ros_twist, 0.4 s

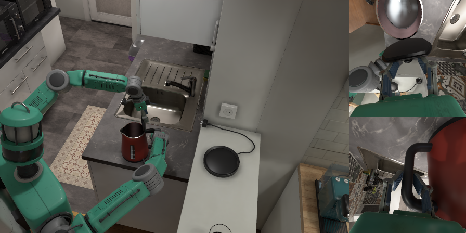R 707 49 130, 39 59 -71, -83 56 0, 24. L 659 80 293, 21 -14 -97, 55 83 0, 45. Base. Camera -28 -841 1480, 49 50 -72, 75 -65 5

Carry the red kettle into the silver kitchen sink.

right_twist: {linear: {x: 0.000, y: 0.000, z: 0.000}, angular: {x: 0.00, y: 0.00, z: 0.00}}
right_gripper: {position: 0.001}
left_twist: {linear: {x: -0.047, y: 0.031, z: 0.085}, angular: {x: -0.07, y: -0.17, z: 0.29}}
left_gripper: {position: 0.045}
cmd_vel: {linear: {x: 0.000, y: 0.000}, angular: {z: 0.000}}
